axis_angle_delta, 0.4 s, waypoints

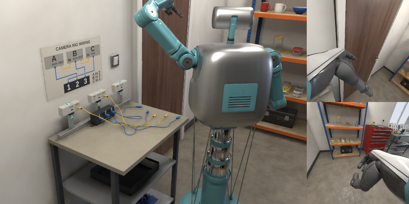R 431 -370 212, 55 15 -82, 26 -97 -1, 10, tips 18 30 107, 17 65 108, 7 44 74. L 452 219 649, 41 -65 -64, -85 -52 -1, 72, tips 15 12 123, 15 -106 124, 6 -44 74. Base. Camera -1414 631 860, 91 -14 -39, -14 -99 2

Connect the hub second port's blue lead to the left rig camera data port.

right position: -0.1 0.1 0.1; rotation: -0.84 -0.36 -0.42 0.2; gripper: 1.0; thumb: 0.0 0.0 0.0; index: 0.0 0.0 0.0; middle: 0.0 0.0 0.0
left position: -0.2 0.2 0.1; rotation: -0.63 -0.77 -0.05 0.2; gripper: 7.2; thumb: 0.0 0.0 0.0; index: 0.0 0.0 0.0; middle: 0.0 0.0 0.0
base: 2.2 -3.0 -4.9
